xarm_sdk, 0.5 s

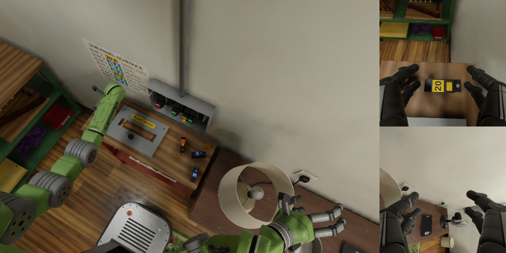R 481 -538 1369, 72 -61 -33, -4 -51 86, 90, tips 18 -53 146, 18 53 147, -18 53 147, -18 -53 147. L 620 443 909, -1 57 -82, 100 2 0, 91, tips 18 53 147, 18 -53 147, -18 -53 147, -18 53 147. Base. Camera 296 -211 1972, 36 14 -92, 45 -89 4
right.set_servo_cartesian([481.1, -537.9, 1369.0, 111.1, -23.0, 41.4])
right.set_gripper_position(610)
right.move_thumb(18.4, -53.0, 146.3)
right.move_index(18.4, 53.4, 146.9)
right.move_middle(-18.4, 53.4, 146.9)
right.move_ring(-18.4, -53.4, 146.9)
left.set_servo_cartesian([619.8, 442.6, 909.2, 180.0, -34.4, 91.0])
left.set_gripper_position(611)
left.move_thumb(18.4, 53.2, 146.5)
left.move_index(18.4, -53.4, 146.8)
left.move_middle(-18.4, -53.3, 146.6)
left.move_ring(-18.4, 53.1, 146.8)
base.move(0.0, 0.0, 0.0)

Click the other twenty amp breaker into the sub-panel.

right.set_servo_cartesian([480.9, -538.2, 1369.0, 111.1, -23.1, 41.3])
right.set_gripper_position(613)
right.move_thumb(18.4, -53.1, 146.3)
right.move_index(18.4, 54.0, 146.1)
right.move_middle(-18.4, 54.0, 146.1)
right.move_ring(-18.4, -53.9, 146.1)
left.set_servo_cartesian([619.5, 442.4, 904.5, 180.0, -34.5, 90.9])
left.set_gripper_position(590)
left.move_thumb(18.4, 50.2, 146.5)
left.move_index(18.4, -51.4, 146.8)
left.move_middle(-18.4, -50.3, 146.6)
left.move_ring(-18.4, 51.0, 146.8)
base.move(-0.1, 0.0, 0.0)
